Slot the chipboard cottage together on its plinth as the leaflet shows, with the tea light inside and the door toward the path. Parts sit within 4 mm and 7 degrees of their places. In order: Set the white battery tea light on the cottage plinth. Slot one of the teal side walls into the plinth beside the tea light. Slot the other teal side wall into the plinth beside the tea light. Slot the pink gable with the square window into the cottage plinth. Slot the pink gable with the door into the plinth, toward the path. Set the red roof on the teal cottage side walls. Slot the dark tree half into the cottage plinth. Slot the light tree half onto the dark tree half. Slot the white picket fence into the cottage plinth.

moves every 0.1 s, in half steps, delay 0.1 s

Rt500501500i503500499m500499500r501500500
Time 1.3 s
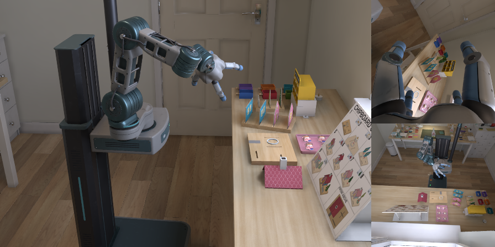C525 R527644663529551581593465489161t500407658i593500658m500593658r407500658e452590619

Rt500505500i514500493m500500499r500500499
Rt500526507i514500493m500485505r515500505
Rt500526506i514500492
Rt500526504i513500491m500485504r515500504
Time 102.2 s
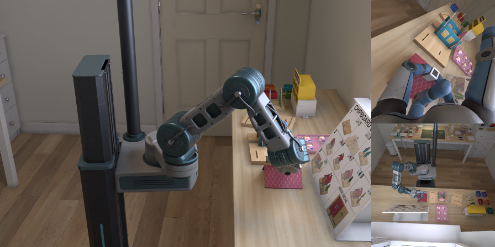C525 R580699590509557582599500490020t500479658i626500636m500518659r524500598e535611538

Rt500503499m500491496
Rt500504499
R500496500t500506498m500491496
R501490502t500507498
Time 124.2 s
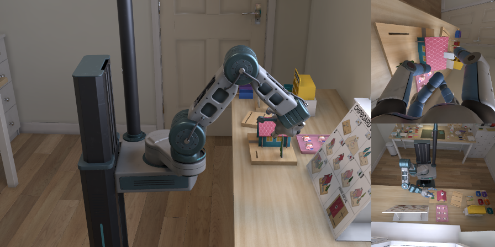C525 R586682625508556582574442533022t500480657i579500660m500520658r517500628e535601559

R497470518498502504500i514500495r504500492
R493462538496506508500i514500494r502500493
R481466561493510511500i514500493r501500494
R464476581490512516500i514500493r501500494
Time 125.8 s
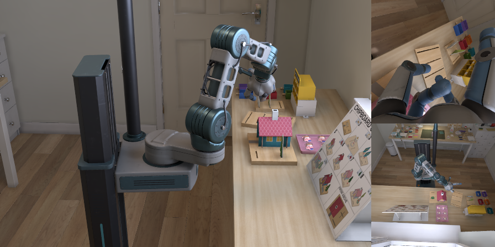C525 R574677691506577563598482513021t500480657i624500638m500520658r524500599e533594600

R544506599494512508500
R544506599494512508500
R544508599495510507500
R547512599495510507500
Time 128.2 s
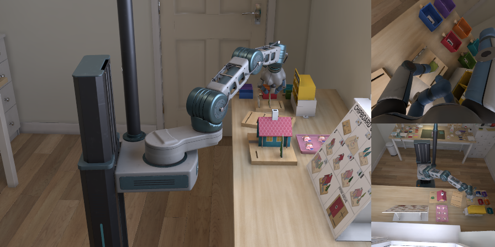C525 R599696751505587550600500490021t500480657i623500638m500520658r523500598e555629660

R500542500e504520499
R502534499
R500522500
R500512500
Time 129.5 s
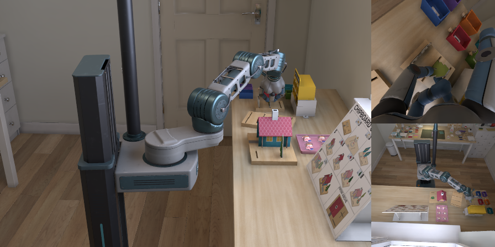C525 R599705751505587550599500490005t500490657i623500638m500514658r523500598e556633661

hold
Rt500502499m500493498
Rm500492498
Rt500504498
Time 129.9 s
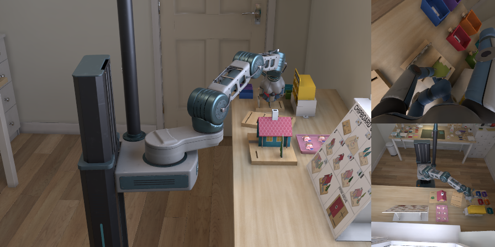C525 R599705751505586550599500490000t500491657i623500638m500510657r523500598e556633661

Rt500505497m500491496
Rt500506496m500490494
Rt500507496
hold
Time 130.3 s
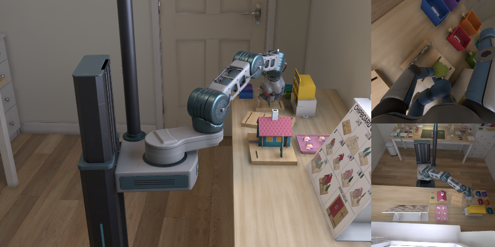C525 R599705751505586550599500490000t500491657i623500638m500508657r523500598e556633661

R500496500
R500488500
R500476497
R499464490500504500500
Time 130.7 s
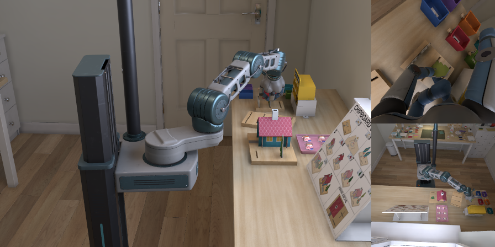C525 R599703751505586550599500490000t500491657i623500638m500509657r523500598e556633661

R504458473500512500500
R508458454500520500500
R518458438500528500500
R527458433500534500500
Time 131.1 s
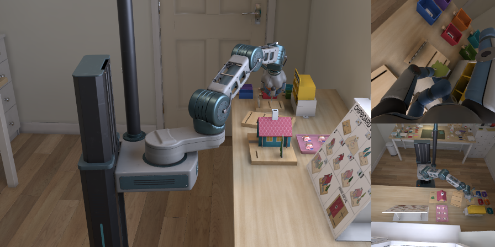C525 R600695744511586549598500479000t500491657i623500638m500509657r523500598e554625655

R533462430500536500500
R537466432497538500500
R537468432497538500500
R533470430497538500500
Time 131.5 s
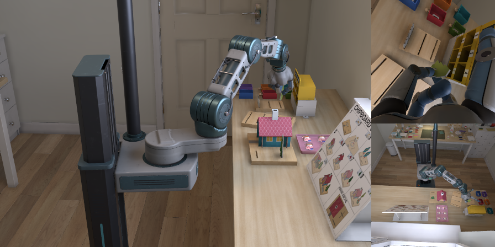C525 R608687729524586545589499454000t500491657i623500638m500509657r523500598e551614645

R525470424499536498500
R518470419499536498500
R506470414497536500500
R495470407497538500500
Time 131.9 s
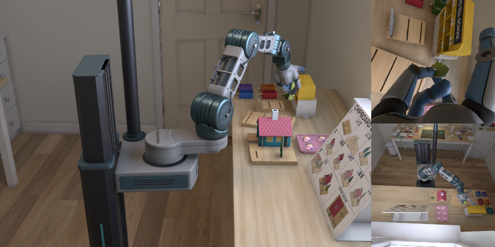C525 R613681712535586537573499432000t500491657i623500638m500509657r523500598e546606636

R485472402497536500500e461466439
R476474400498534501500
R470476400498532501500
R463476403497530500500
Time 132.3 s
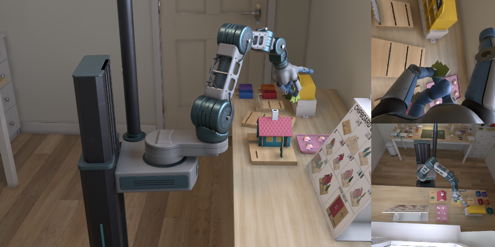C525 R610675691543586526553499415000t500491657i623500638m500509657r523500598e538598623

R458478404497528500500
R457480403498526501500
R455482404498526501500
R454484405497526503500
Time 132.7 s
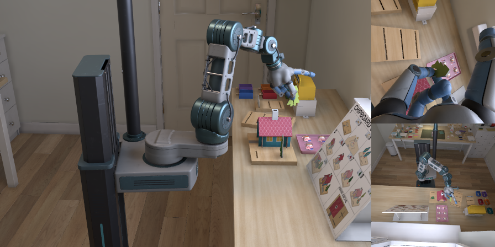C525 R601670670548586517535499406000t500491657i623500638m500509657r523500598e528592609

R452486407496526501500
R452490407496524501500
R452494407498526501500
R454500405498526501500
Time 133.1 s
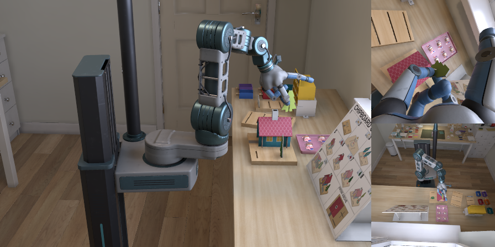C525 R591667650551586507517498402000t500491657i623500638m500509657r523500598e519589594

R458510410497526503500
R465522419497524503500
R475532437498518501500
R485538460498512501500
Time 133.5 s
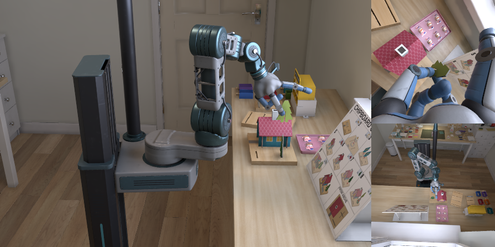C525 R583670631551586498499498400000t500491657i623500639m500509657r523500598e513589581

R492536478498508501500
R498528491
R499520496
R500512500
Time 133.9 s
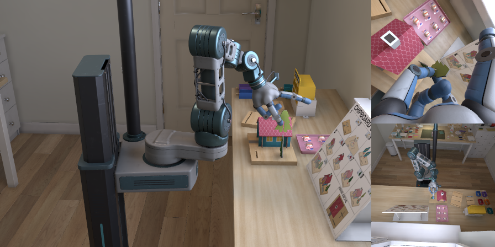C525 R582677627551586495494497400000t500491657i623500639m500509657r523500598e513589580

hold
R500502500
hold
hold
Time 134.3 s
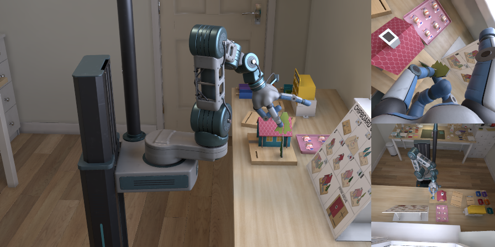C525 R582678627550586495495497400000t500491657i623500639m500509657r523500598e513589581

hold
R500500500
R500504500497500497500
R500506500
R500506500
R499506498
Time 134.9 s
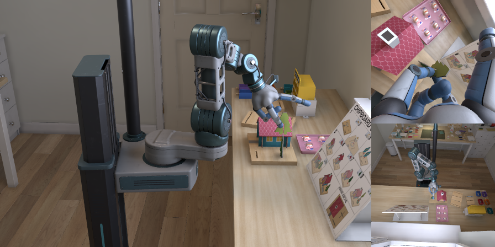C525 R582679627551586494495496400000t500491657i623500639m500509657r523500598e514589581

R499508498
R500510500
R500512500
R500512500
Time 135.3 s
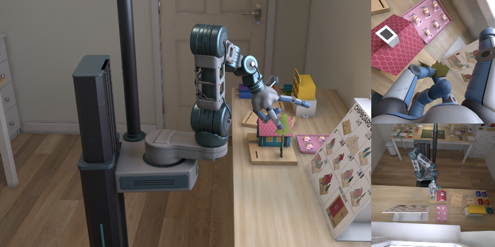C525 R582681626551586494495496400000t500491657i623500639m500509657r523500598e514589582

R500510500
R500510500
R500510500
R500512500
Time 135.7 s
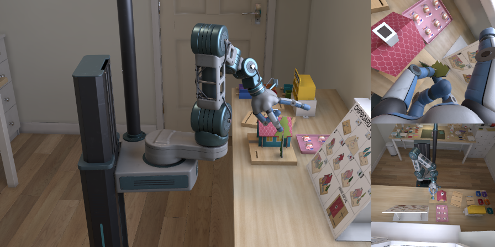C525 R582683626551586494495496400000t500491657i623500639m500509657r523500598e515589583

R500512500
R500510500502500499500
R500510500
R500510500
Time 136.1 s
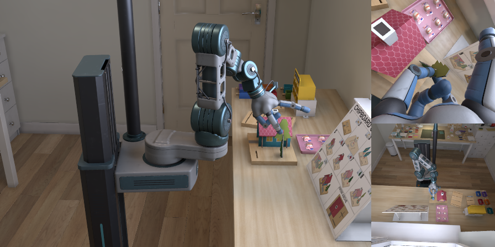C525 R582685626552585494494496400000t500491657i623500639m500509657r523500598e515589585

R500512500
R499512498
R499510498e507504505
R500510500e505506503
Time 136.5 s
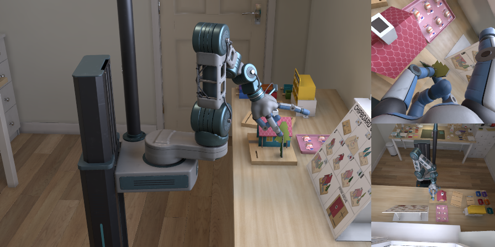C525 R582688626552585494494496400000t500491657i622500639m500509657r523500598e516589586

R500510500e505504506
R501510502e502504506
R500510500e504502507
R498512501500500500500
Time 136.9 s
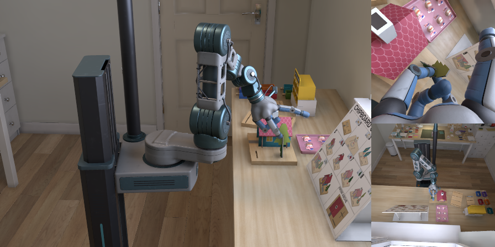C525 R582690626552585494494496400000t500491657i622500639m500509657r523500598e517589587

R499512498
R500512500
R500510500
R500510500
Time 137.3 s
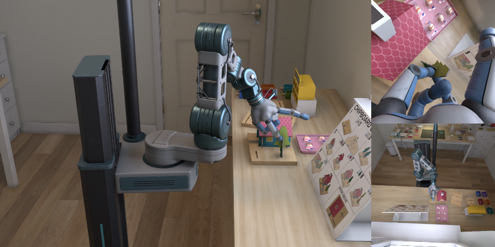C525 R582693626552585494494496400000t500491657i622500639m500509657r523500598e518589589

R500510500
R500512500
R500512500
R500510500
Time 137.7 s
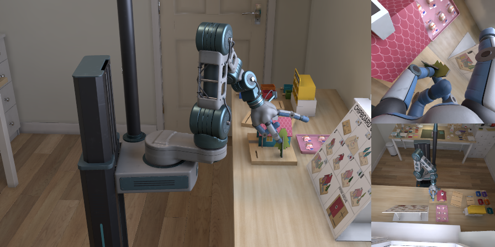C525 R582695626552585494494496400000t500491657i622500639m500509657r523500598e519590591

R499510498
R499510498
R500512500
R500512500
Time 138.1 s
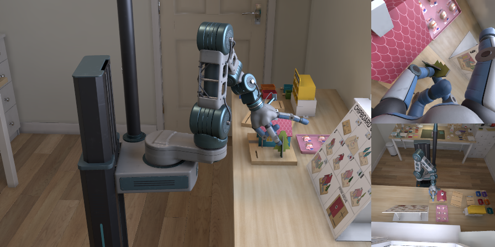C525 R582697626552585494494496400000t500491657i622500639m500509657r523500598e519590593

R500512500
R500510500
R500510500
R500510500
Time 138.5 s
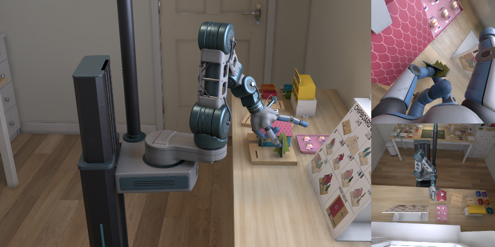C525 R582700626552585494494496400000t500491657i622500639m500509657r523500598e521590595

R500510500
R500508500
hold
hold
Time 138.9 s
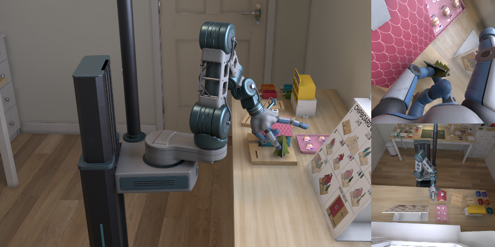C525 R582702626552585494494496400000t500491657i622500639m500509657r523500598e521591597

hold
Rt500492499i504500497m500506500
hold
Rt500492499m500506500
Rt500489501m500506500
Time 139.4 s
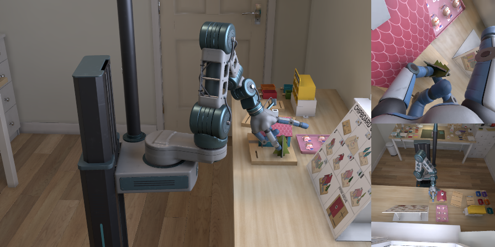C525 R582702626552585494494496400006t500486656i626500636m500512657r523500598e521591597

Rt500494502m500506500
Rt500498502m500505501
hold
Rt500502500
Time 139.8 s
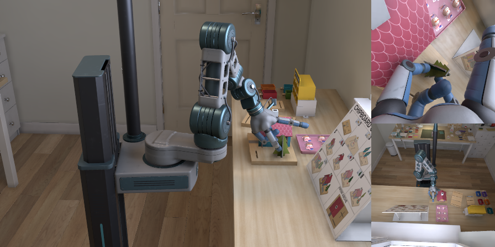C525 R582702626552585494494496400022t500478657i627500635m500518657r523500598e521591597

Rm500501500
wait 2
R500492500
R500482500
R500470500
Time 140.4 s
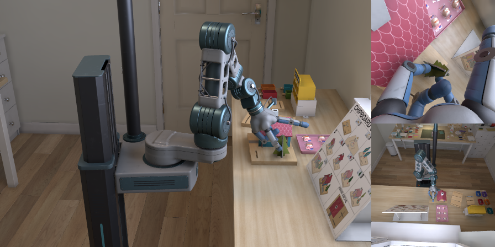C525 R582701626552585494494496400021t500480657i627500636m500520657r523500598e521590597

R500458500
R500452500
R500452500
R500462500
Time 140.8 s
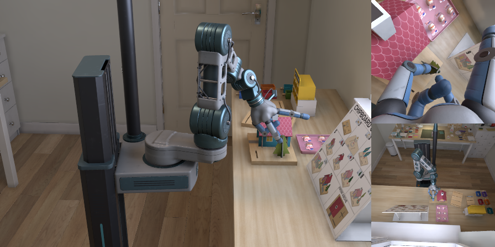C525 R582692626552585494494497400021t500480657i627500636m500520657r523500598e518589589

R500474500
R500486500
hold
hold
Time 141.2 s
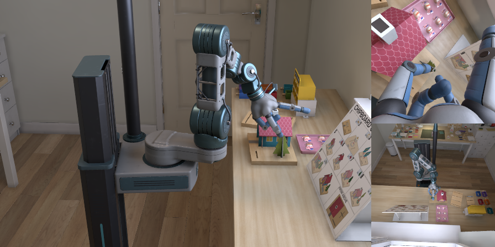C525 R582687626552585494494497400021t500480657i627500636m500520657r523500598e516589585

hold
R501488502t500496500i455500522m500505500r460500556
R500472506500498500500r452500559
R496458517498490501500m500504500
R493450529496482501500i479500504
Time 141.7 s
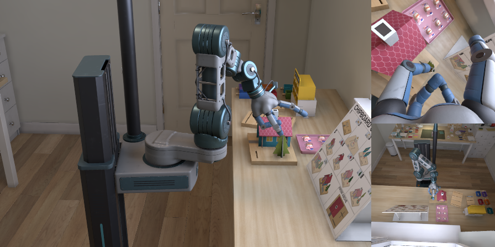C525 R582684627552585494495496400027t500477657i597500654m500523657r502500641e515589584

R488456542494474500500i485500501r490500505
R480470551494468500500i487500500
R473482552494464500500i488500500
R469492550493462501500i488500500
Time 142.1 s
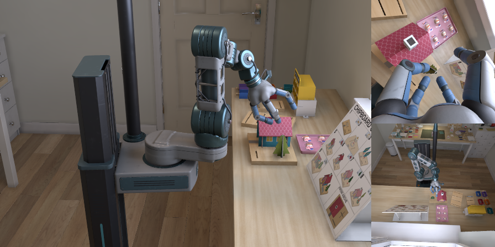C525 R579675635552585501513493401030t500476657i574500657m500525658r476500657e514590581

R466500547493462501500i488500500
R468504546494464500500i488500500
R466508547494464500500i488500500
R466510547494462500500i488500500
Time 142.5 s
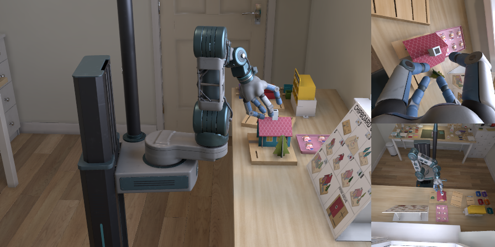C525 R572675646551586511539488409030t500476657i560500657m500525658r476500657e515590580

R469512550494462500500i488500500
R473512552494462500500i488500500
R478514555496462498500i488500500
R483514557495464497500i488500500
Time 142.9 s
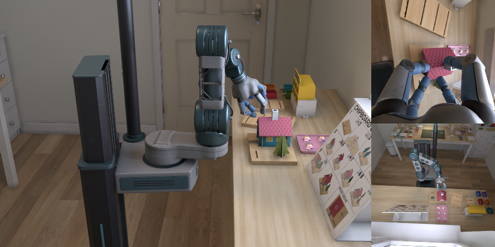C525 R565677657547586520563484424030t500476657i546500658m500525658r476500657e516590584

R486512561495464497500i488500500
R490512566496462498500i488500500
R497512568496462498500t500501500i497500500m500498500r501500500
R504512573496462495500t500504499i497500498m500494498r506500498
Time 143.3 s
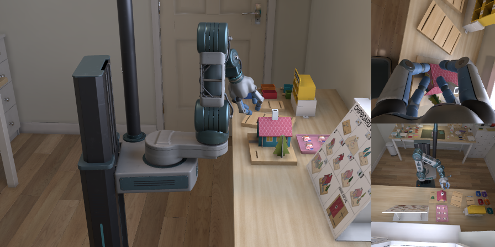C525 R562680670542586529581480444030t500476657i532500658m500525658r476500657e517589592

R510512580496462495500t500499500i495500500m500501500r499500500
R516512584497464497500t500498500m500502500r498500500
R521512587497464497500r497500501
R527514590496462495500e531522568
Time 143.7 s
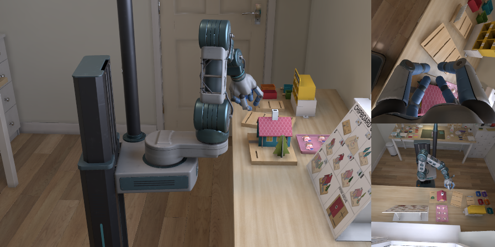C525 R564683687535586536592476469029t500476657i527500657m500524657r477500657e521590605

R531514595496462495500i499500500
R535512594499462496500
R537512600499462496500
R540514600498464494500
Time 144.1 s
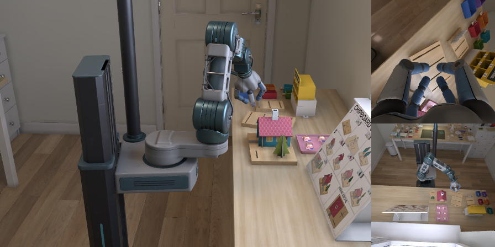C525 R570686707527587542596472496031t500475657i525500658m500525657r475500658e528595621

R541514601499464493500
R541514601500464494500
R540516600500464494500
R539518598500464494500
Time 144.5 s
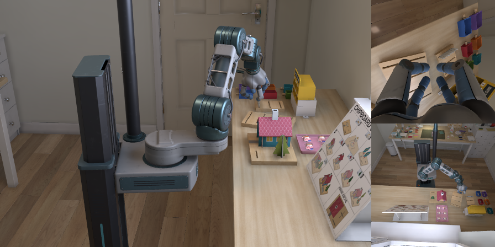C525 R578689729518587546592469523031t500475657i525500658m500525657r475500658e537604639

R534520589500466494500
R528520576500470494500
R519518560500476494500
R512518545500482497500
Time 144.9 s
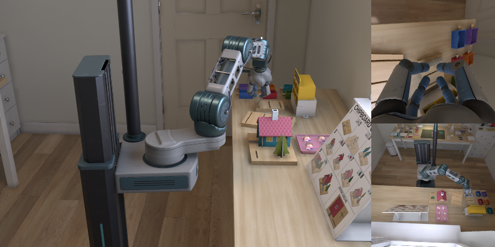C525 R584693748509587549583466545031t500475657i525500658m500525657r475500658e546618655

R507516530502488499500
R504514517502492499500
R502510509
R501506504
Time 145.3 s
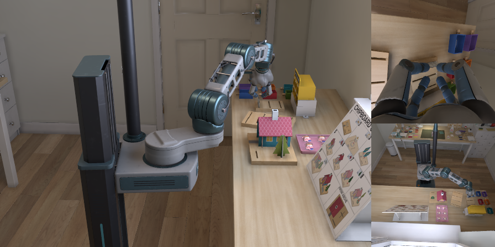C525 R586697755505587549577465554031t500475657i525500658m500525657r475500658e548625662

hold
R502500499
hold
hold
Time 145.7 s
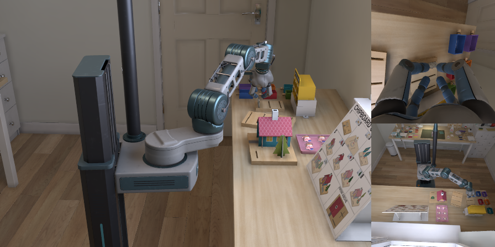C525 R586698755505587550577465554031t500475657i525500658m500525657r475500658e549626662

hold
R497508500500498500500
R496516498
R497528500
R499534498
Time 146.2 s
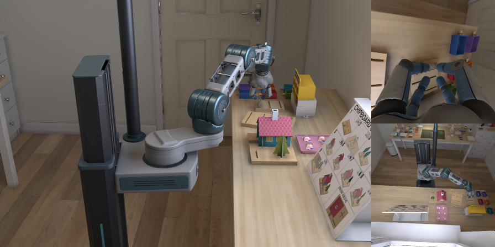C525 R586700755505587550576465554031t500475657i525500658m500525657r475500658e549626662

R500532500
R500524500
R500514500
R499508498
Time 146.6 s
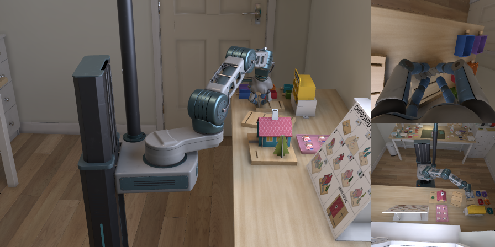C525 R586706755505587550576465554031t500475657i525500658m500525657r475500658e549629663

hold
R500500500
hold
hold
hold
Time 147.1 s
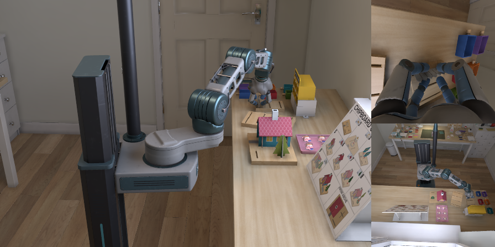C525 R586707755505587550576465554031t500475657i525500658m500525657r475500658e549629663

Rt500504500i495500500m500495500r505500500
hold
Rt500504500i495500500r505500500
Rt500504500i495500500m500495500r505500500
Rt500504500i495500500m500495500r505500500
Rt500504500i495500500m500495500r505500500
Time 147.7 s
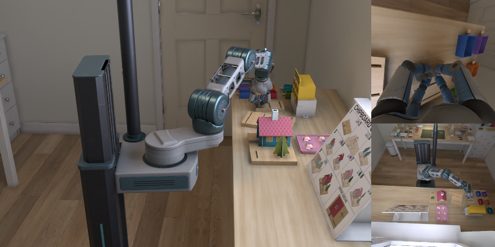C525 R586707755505587550576465554021t500480657i519500658m500520657r481500658e549629663

Rt500505500i495500500m500495500r506500500
Rt500505500i495500500m500495500r506500500
Rt500505500i494500500m500495500r506500500
Rt500503498i493500496m500494497r507500496
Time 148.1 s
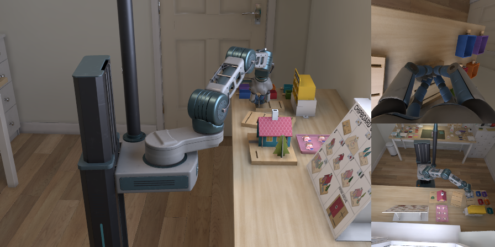C525 R586707755505587550576465554010t500485658i514500658m500514658r487500658e549629663

Rt500511493i480500488m500481489r520500488
Rt500519487i470500477m500470478r531500477
R500496500t500521486i467500475m500468475r533500474
R499488498i468500476m500469476r533500475
